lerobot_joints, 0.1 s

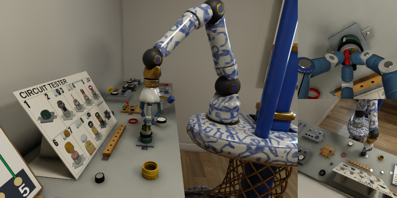R joints -21 17 15 114 -6 48 6, 396 222 96, 1 1 -100, 84 55 1, 12, tips 0 -14 147, 12 7 146, -12 7 147. Torso joints 510. Base. Camera 301 856 390, 15 -94 -29, -99 -17 3
{"j1.pos": -20.6, "j2.pos": 17.1, "j3.pos": 14.9, "j4.pos": 114.5, "j5.pos": -6.0, "j6.pos": 48.4, "j7.pos": 5.7, "grip.pos": 8, "thumb_x.pos": 0.0, "thumb_y.pos": -13.8, "thumb_z.pos": 146.5, "index_x.pos": 11.9, "index_y.pos": 7.1, "index_z.pos": 146.3, "middle_x.pos": -12.0, "middle_y.pos": 7.0, "middle_z.pos": 146.6, "t1.pos": 509.8, "forward.pos": 0.0, "left.pos": 0.0, "turn_left.pos": 0.0}

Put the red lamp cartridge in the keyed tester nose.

{"j1.pos": -20.3, "j2.pos": 16.3, "j3.pos": 15.0, "j4.pos": 114.0, "j5.pos": -5.6, "j6.pos": 49.6, "j7.pos": 5.3, "grip.pos": 3, "thumb_x.pos": 0.0, "thumb_y.pos": -8.8, "thumb_z.pos": 146.5, "index_x.pos": 7.9, "index_y.pos": 5.1, "index_z.pos": 146.3, "middle_x.pos": -8.0, "middle_y.pos": 5.0, "middle_z.pos": 146.6, "t1.pos": 509.8, "forward.pos": 0.0, "left.pos": 0.0, "turn_left.pos": 0.0}
